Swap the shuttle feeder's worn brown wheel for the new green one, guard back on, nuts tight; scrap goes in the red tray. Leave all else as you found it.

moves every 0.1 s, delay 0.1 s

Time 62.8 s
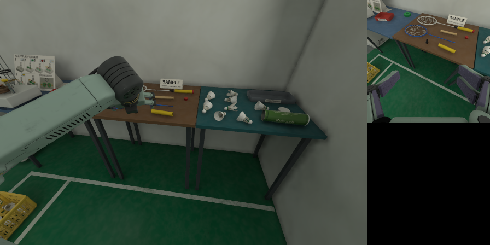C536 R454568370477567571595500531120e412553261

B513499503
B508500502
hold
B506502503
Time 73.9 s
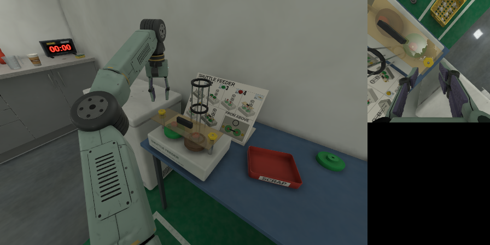C536 R475572400500600500400500496048e455546319

hold
hold
R500504500
R500510500
R500519500
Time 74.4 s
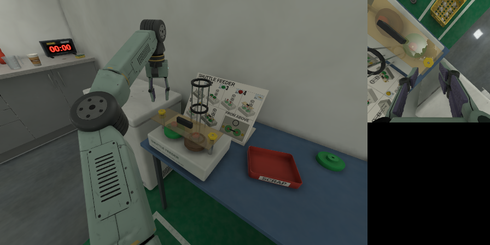C536 R475573400500600500400500496048e455547319

R501525501
R501528500
R500528500500500499500
R500525500
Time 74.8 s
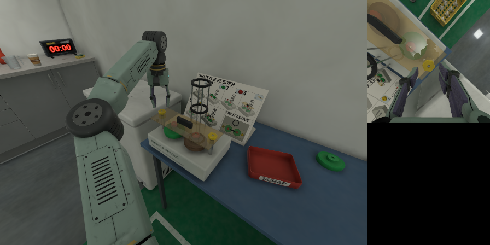C536 R475582400499600500400500496048e451551319

R500520500
R501513500
R500507500500500500476
R500503500
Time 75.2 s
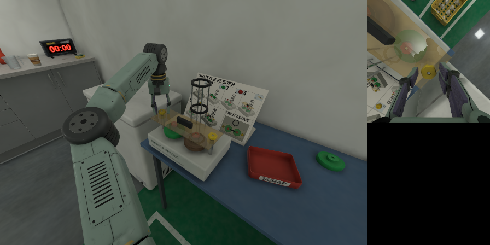C536 R475590400500600500400500496048e447556318

R500501500500496500500
R500500500500477500500
R500500500500457500500
R500500500500444500500
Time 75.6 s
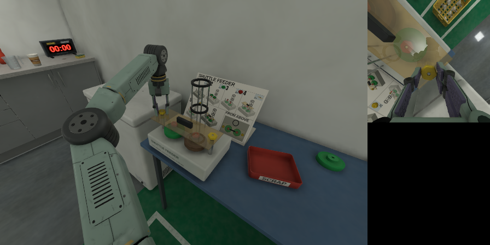C536 R475591400500600500401500484034e447556318

R500500500500440500500
R500500500500439500500
R500500500500438500500
R500500500500437500500
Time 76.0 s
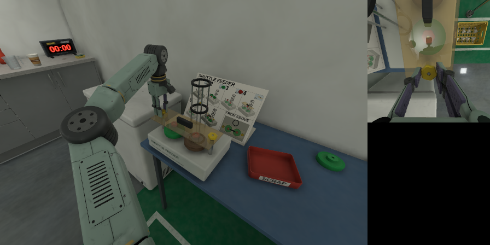C536 R475591400500600500444500417034e447555318

R500500500500438500500
R500500500500437500500
R500500500500438500500
R500500500500438499500
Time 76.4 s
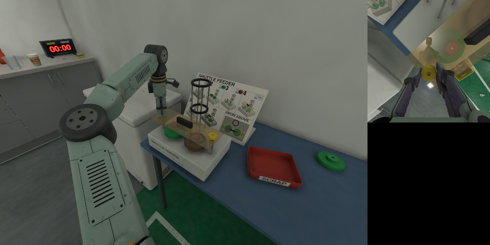C536 R475591400500600500529500404033e447553317

R500500500500438499500
R500500500500439500500
R501500500500439500500
R500500500500439500500
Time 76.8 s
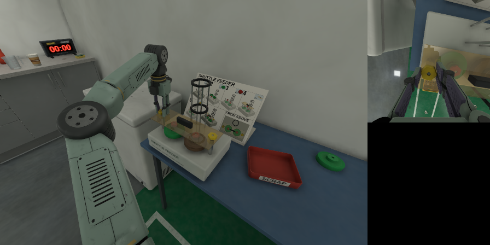C536 R475591400499600500592500461033e448551317

R500500500500437500500
R500500500500438500500
R500500500500437500500
R500500500500438500500
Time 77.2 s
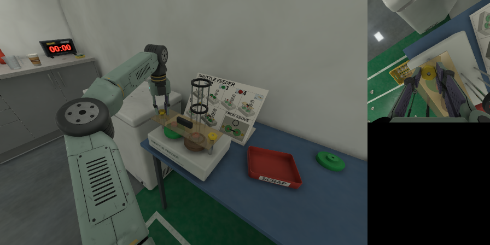C536 R475591400500600500589501546033e449548316

R500500500500438500500
R500500500500438500500
R500500500500437500500e500496498
R500500500500437500500
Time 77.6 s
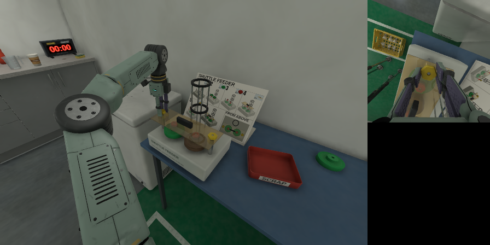C536 R475591400500600499522501598033e449546315

R500500500500439500500
R500500500500446500500
R500500500500458500500
R500500500500475500500
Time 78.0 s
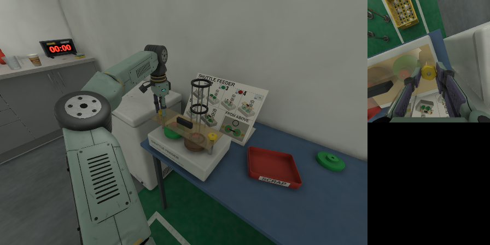C536 R475591400500600500442500581033e450544315

R500500500500490500500
hold
hold
R500500500501523500514
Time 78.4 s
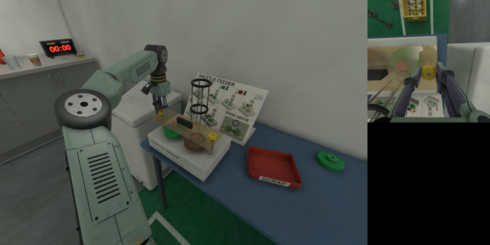C536 R475591400500600500425500566033e450543314

R500500500501546500511
R500500500501559500500
R500500500500560500500
R500500500500562501500
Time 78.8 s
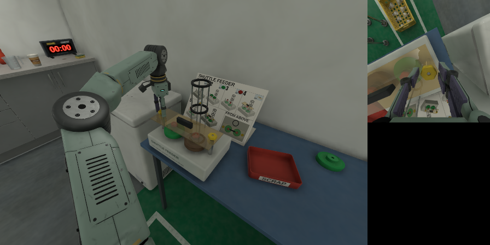C536 R475591400501600500468500595044e449545314

R500500500500562500500
R500500500500563500500
R500500500500562500500
R500500500501562500500
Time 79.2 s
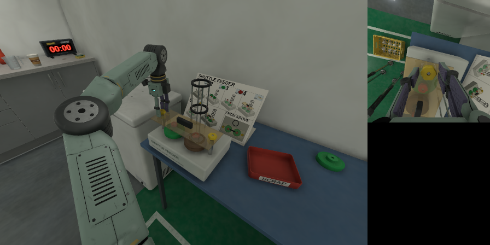C536 R475591400501600500553500585044e448548316

R500500500501563500500
R500500500500562501500
R501500500500564500500
R500500500500562500500
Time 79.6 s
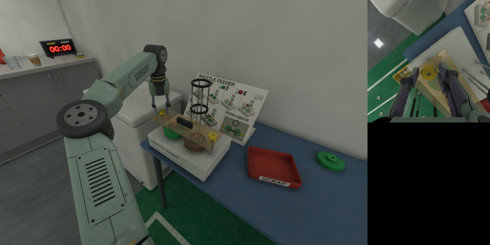C536 R475591400500600500599500513044e448550316

R499500500500563500500
R500500500500563500500
R500501500500562500500
R500500500500562500500
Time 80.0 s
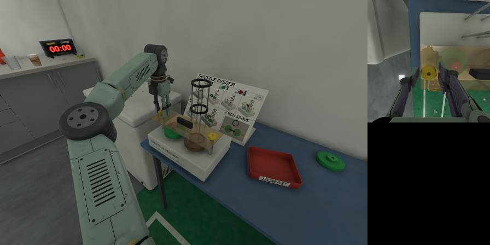C536 R475591400500600499572499431044e448552317

R500500500501562500500
R500500500500562500500
R500500500500562500500
R500500500500562500500
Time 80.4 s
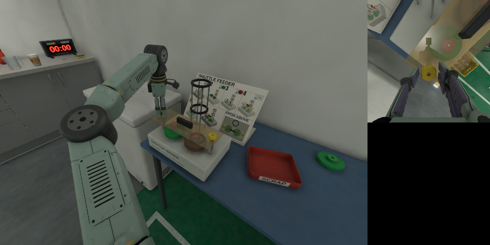C536 R475591400500600500491500400044e448554318

R500500500500560500500
R500500500500554500500
R500500500500540500480
R500500500500504500500
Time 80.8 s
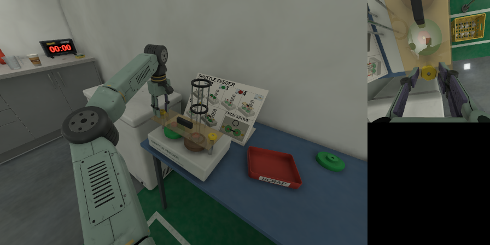C536 R475591400500600500421500439044e448555318

R500500500500467500500
R500500500500445500500
R500500500500438500500
R500500500500437500500
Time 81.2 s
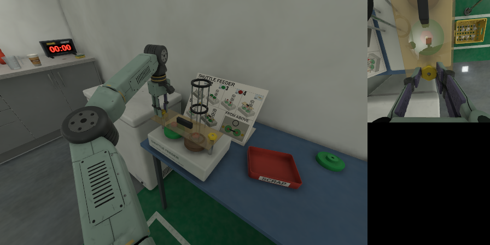C536 R475591400500600500439500420034e447555318

R500500500500437500500
R500500500500437500500
R500500500499437500500
R500500500499437500500
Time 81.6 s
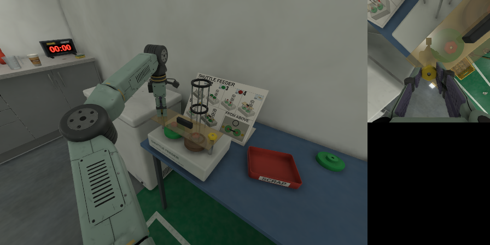C536 R475591400500600500524500403033e448553317

R500500499499436500500
R500500499499438500500
R500500499500438499500
R500500500500438499500e500499499
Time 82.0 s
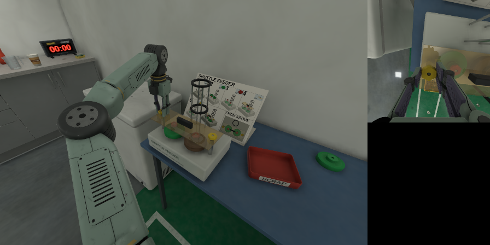C536 R475591400500600500591500458033e448551317

R501500500499436499500
R501500500499437499500
R501500500500438499500
R501500500500437499500
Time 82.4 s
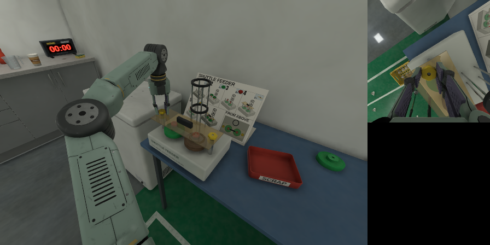C536 R475591400500600500590500543033e448549316

R501500500500438499500
R501500500500438499500
R501500500500438500500
R501500501501438500500
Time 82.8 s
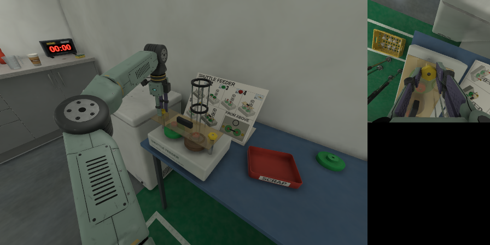C536 R475591400500600500522500597033e449546315

R501500501501439500500
R501500501501445500500
R500500501501456500500
R500500501501474500500
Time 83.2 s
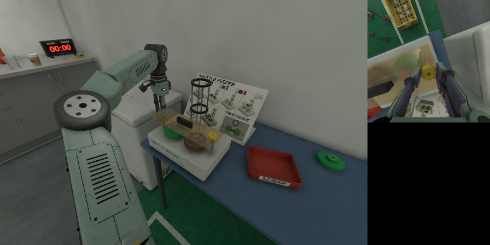C536 R475590400500600500442500582033e450543314

hold
hold
hold
R500500501501523500515
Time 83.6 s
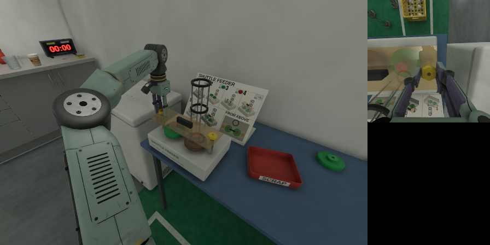C536 R475590400500600500425500566033e450542314

R500500501501545500511
R500500500500559500500
R500500500500561500500
R500500500500562500500
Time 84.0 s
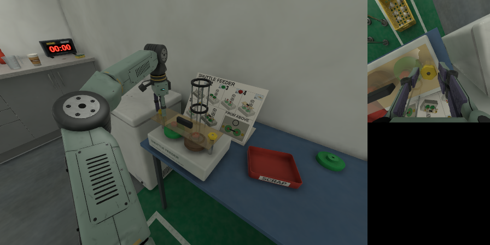C536 R475590400500600500467500594045e449544315

R500500500501563500500
R499500500501562501500
R500500500500563500500
R500500500500562500500
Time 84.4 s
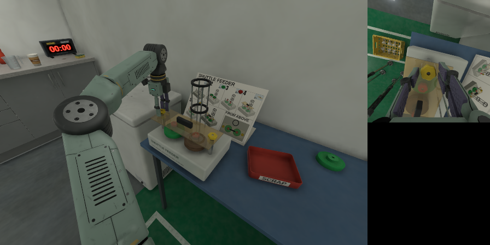C536 R475590400500600500553499585044e448547315

R500500500500562500500
R499500500500562501500
R500500500500563500500
R500501500500564500500
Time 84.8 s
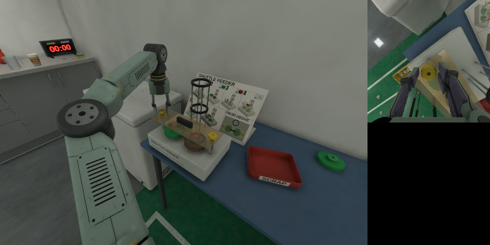C536 R475590400500600500599500514044e448550316

R500500500500564500500
R500500500501562500500
R500500500500562500500
R500500500500562500500
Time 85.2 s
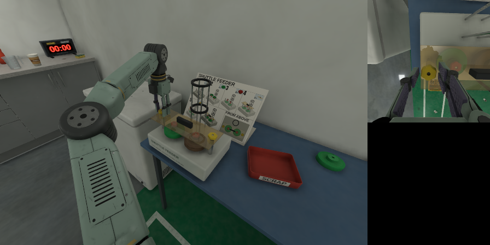C536 R475590400500600500572500431044e448552317

R500500500500564500500
R500500500500562500500
R500500500500563500500
R500500500500563500500
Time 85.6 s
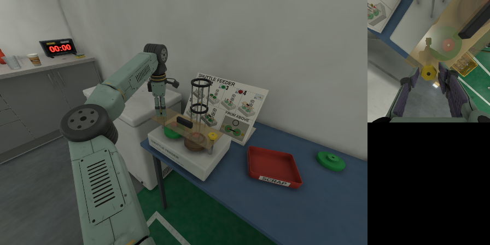C536 R475590400500600500492500400044e448554318

R500501500500562500500
R500500500500555500500
R500500500500540500480
R500500500500504500500
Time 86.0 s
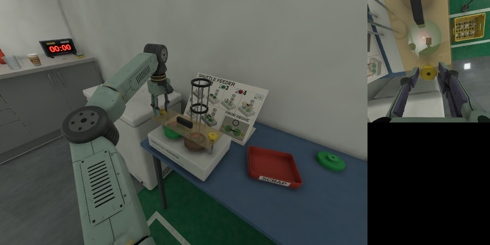C536 R475590400500600500420500440044e448555318

R500500500500467500500
R500500500500444500500
R500499500500439500500
R500499500500437500500
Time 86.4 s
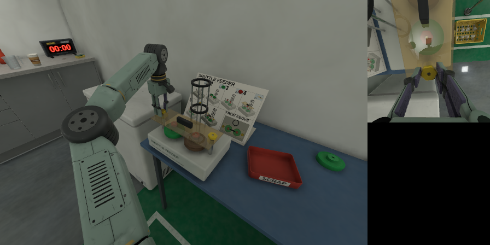C536 R475590400500600500440500420034e448555318

R500499500500438500500
R500499500500437500500
R500499500500437500500
R500499500500438500500
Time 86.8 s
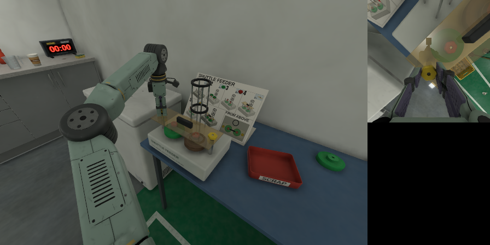C536 R475590400500600500525500403033e448553317

R500499500500438500500
R500499500500437500500
R500499500500438500500
R500499500500437499500
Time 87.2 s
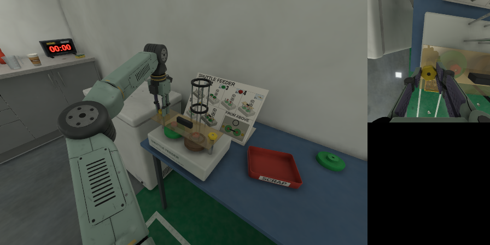C536 R475590400500600500590500457033e448551317

R500499500500438499500
R500499500500437499500e500498500
R501499500500436499500
R501499500500437499500
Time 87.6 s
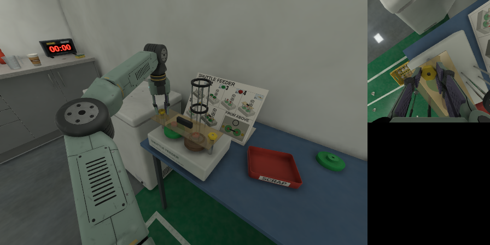C536 R475590400500600500590500544033e448549316

R501499500500437499500
R500499500500437499500
R500499500500437500500
R500499500500437500500
